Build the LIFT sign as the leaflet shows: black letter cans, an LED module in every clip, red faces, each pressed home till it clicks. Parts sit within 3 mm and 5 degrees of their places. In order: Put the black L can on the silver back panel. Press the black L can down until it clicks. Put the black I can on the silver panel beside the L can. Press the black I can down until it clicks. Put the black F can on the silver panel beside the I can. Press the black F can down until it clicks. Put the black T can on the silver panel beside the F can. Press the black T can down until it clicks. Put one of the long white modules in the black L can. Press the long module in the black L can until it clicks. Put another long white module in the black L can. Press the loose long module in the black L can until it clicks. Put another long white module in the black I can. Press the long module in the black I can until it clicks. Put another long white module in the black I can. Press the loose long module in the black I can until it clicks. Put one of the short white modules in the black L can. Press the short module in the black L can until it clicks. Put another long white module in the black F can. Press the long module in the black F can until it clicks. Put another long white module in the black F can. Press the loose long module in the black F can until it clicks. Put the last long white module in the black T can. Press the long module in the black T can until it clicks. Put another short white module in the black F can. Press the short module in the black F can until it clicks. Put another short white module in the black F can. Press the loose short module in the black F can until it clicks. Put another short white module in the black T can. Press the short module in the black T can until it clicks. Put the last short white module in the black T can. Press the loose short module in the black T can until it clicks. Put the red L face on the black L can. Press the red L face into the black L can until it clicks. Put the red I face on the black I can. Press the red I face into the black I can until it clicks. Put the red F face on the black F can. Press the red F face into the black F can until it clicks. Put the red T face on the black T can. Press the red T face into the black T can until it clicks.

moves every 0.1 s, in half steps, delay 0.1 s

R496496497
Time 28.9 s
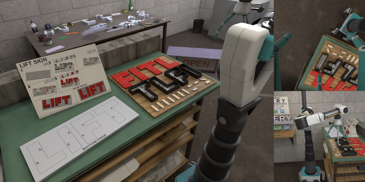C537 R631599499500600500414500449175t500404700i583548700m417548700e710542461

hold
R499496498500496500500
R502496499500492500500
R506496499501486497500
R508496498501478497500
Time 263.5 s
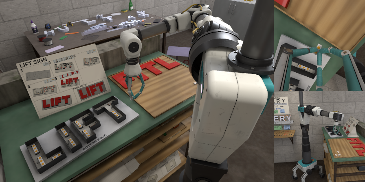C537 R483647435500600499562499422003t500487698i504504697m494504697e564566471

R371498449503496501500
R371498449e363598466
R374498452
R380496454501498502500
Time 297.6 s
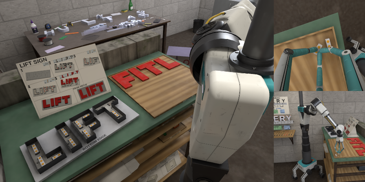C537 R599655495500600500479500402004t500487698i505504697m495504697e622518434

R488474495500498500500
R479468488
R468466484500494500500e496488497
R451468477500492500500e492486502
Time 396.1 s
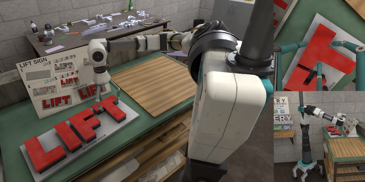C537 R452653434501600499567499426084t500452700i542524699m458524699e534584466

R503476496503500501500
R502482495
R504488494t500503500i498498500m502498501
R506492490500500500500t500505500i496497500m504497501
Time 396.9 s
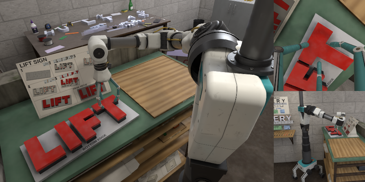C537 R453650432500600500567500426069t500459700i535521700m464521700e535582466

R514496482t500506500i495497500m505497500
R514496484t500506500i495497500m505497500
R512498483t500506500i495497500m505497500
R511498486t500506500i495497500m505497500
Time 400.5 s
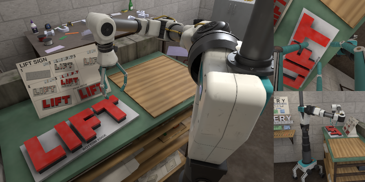C537 R466620413500600500566501425075t500456700i538522699m462522700e530570468

R521498465e500492500
R511498481e506488504
hold
hold
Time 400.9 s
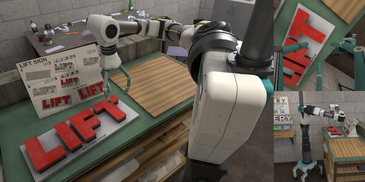C537 R469620408500600500566500425075t500456700i538522699m462522700e529570468

hold
hold
hold
R503498496
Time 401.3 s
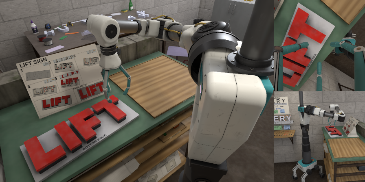C537 R469620408500600500566500425075t500456700i538522699m462522700e529569468

hold
hold
hold
hold
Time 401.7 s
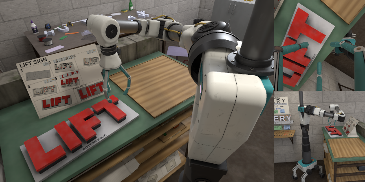C537 R469620408500600500566500425075t500456700i538522699m462522700e529569468

done
